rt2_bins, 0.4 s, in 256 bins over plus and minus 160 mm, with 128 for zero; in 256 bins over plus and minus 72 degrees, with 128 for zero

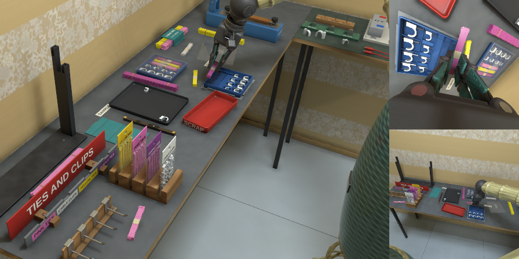R 678 -398 85, 28 -1 -96, 96 4 28, 14. Base. Camera 343 949 841, 22 -77 -60, -94 -33 8

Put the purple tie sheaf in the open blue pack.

0 128 96 104 131 123 118 233 128 128 128
